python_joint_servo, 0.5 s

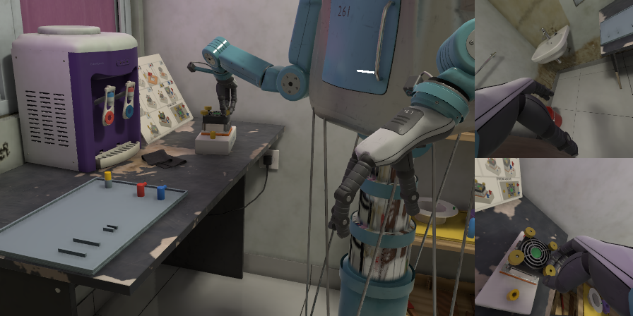R joints 4 5 62 103 -33 -97 69, 122 -615 843, 1 0 -100, -75 -66 -1, 17, tips 14 30 124, 24 63 125, 6 62 125. L joints -21 56 3 134 29 -64 38, 350 340 921, 0 0 -100, -100 0 0, 96, tips 15 12 123, 21 -106 124, 4 -106 125. Torso joints 380. Base. Camera 740 742 1163, -42 -86 -31, -90 43 2
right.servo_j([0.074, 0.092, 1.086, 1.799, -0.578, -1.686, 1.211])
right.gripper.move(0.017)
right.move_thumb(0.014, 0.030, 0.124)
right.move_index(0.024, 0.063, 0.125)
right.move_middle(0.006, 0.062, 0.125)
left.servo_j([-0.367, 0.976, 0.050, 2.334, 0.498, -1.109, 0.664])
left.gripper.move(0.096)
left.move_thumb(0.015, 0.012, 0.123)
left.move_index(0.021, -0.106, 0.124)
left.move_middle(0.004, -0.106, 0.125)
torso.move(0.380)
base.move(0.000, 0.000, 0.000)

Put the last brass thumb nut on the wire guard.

right.servo_j([0.331, 0.205, 1.187, 1.522, -0.833, -1.897, 1.614])
right.gripper.move(0.002)
right.move_thumb(0.017, 0.040, 0.121)
right.move_index(0.023, 0.057, 0.123)
right.move_middle(0.006, 0.058, 0.124)
left.servo_j([-0.366, 0.976, 0.050, 2.333, 0.499, -1.108, 0.664])
